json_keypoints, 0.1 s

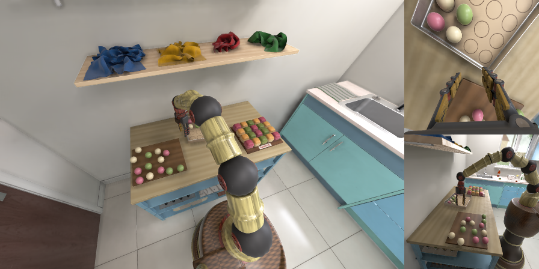R 747 104 949, 0 -1 -100, -86 -50 1, 56. Base. Camera 55 170 1742, 61 -19 -77, -29 -96 0
{"arm": {"points": [746.8, 104.8, 1068.5, 779.4, 123.1, 948.3, 713.6, 84.8, 948.8]}, "base": [0.0, 0.0, 0.000]}

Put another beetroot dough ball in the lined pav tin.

{"arm": {"points": [716.7, 147.0, 1068.7, 749.0, 165.7, 948.5, 682.1, 129.1, 949.0]}}
